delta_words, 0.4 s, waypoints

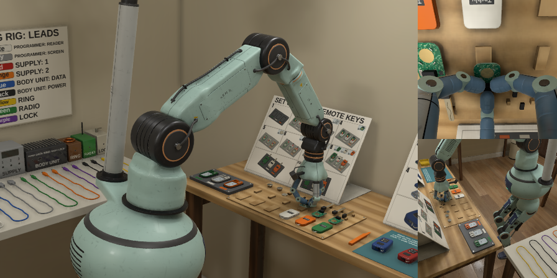R 329 763 1761, -3 100 -3, -20 2 98, 9, tips 0 -12 133, 11 6 133, -11 6 133. Base. Camera 770, 0 30 95, 100 -2 0

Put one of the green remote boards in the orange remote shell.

R up 2 tipaway 0 close 9t500502498i496498497m504498497 B499499500
